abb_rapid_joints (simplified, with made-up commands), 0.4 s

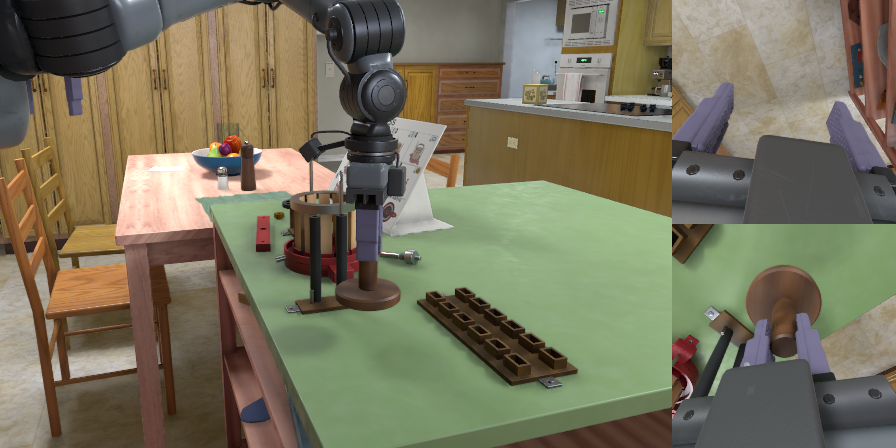R joints 110 21 98 124 67 8 -144, 145 -589 133, 0 1 -100, -100 1 1, 25. L joints 156 7 -138 120 -29 42 -162, 387 63 298, 0 0 -100, 0 -100 0, 94. Torso joints 563. Base. Camera -613 -698 380, 94 19 -27, 20 -98 0
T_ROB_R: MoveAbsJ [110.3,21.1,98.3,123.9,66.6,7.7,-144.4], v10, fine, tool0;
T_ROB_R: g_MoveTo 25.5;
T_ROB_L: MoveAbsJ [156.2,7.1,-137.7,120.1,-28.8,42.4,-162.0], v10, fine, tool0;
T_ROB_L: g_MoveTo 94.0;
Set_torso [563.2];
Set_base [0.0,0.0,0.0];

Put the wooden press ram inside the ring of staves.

T_ROB_R: MoveAbsJ [119.5,9.7,89.2,126.0,68.6,21.0,-139.3], v300, fine, tool0;
T_ROB_R: g_MoveTo 0.0;
T_ROB_L: MoveAbsJ [156.3,7.1,-137.7,120.1,-28.8,42.5,-162.1], v10, fine, tool0;
Set_base [0.1,0.1,0.0];
